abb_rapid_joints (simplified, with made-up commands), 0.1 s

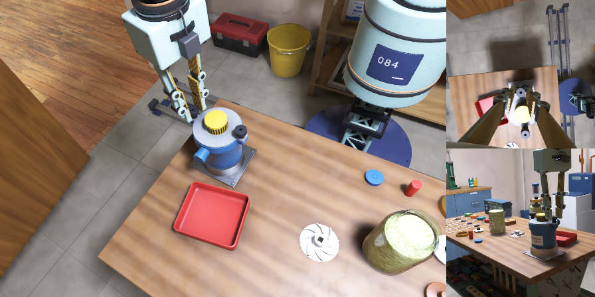R joints 31 35 112 0 33 -107, 632 -360 987, 0 0 -100, -97 24 0, 33. Torso joints 157. Camera 955 -18 1481, -43 -36 -83, -51 85 -11
MoveAbsJ [30.9,34.6,112.3,0.0,32.9,-107.1], v10, fine, tool0;
g_MoveTo 32.8;
Set_torso [157.2];

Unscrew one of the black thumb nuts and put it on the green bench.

MoveAbsJ [30.8,34.6,112.3,-0.1,32.9,-86.5], v10, fine, tool0;
